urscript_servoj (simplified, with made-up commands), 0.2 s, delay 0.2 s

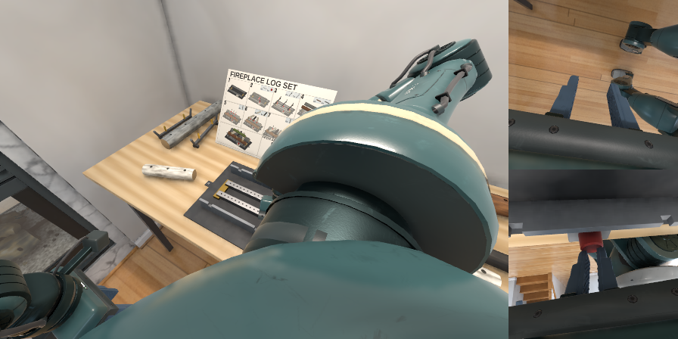R joints 64 110 -113 143 -76 49 -97, 115 -250 66, -20 61 -77, -95 -31 0, 12. L joints 92 23 -108 119 -98 64 8, 329 6 91, 1 -18 -98, -100 -1 0, 40. Torso joints 397. Base. Head -59 46. Camera 71 -69 526, 36 -60 -72, -86 -51 0
right: servoj([1.1102, 1.9240, -1.9644, 2.4906, -1.3262, 0.8636, -1.7014])
right: rq_move(228)
left: servoj([1.6115, 0.3974, -1.8764, 2.0790, -1.7101, 1.1247, 0.1396])
left: rq_move(161)
set_torso([0.397])
set_base([0.000, 0.000, 0.0000])
set_head([-1.0299, 0.8016])

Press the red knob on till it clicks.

right: servoj([1.0935, 1.8793, -2.0010, 2.4652, -1.3583, 0.8118, -1.6956])
left: servoj([1.6127, 0.3953, -1.8745, 2.0759, -1.7052, 1.1267, 0.1375])
set_torso([0.396])
set_base([0.000, 0.000, -0.0001])
set_head([-1.0275, 0.8015])
